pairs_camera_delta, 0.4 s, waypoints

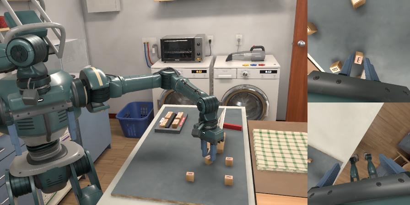R -247 90 650, 7 94 33, -87 22 -45, 110. L 209 201 1072, 8 93 35, -60 -24 77, 31. Base. Camera 1456, -7 -94 -33

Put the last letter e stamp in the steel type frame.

R: position x=+0 y=+0 z=+0 | L: position x=+0 y=+3 z=+1 rotation rx=-0.1 ry=-0.5 rz=-0.2 grip=-18 | base forward=+0 left=+0 turn_left=+0.0
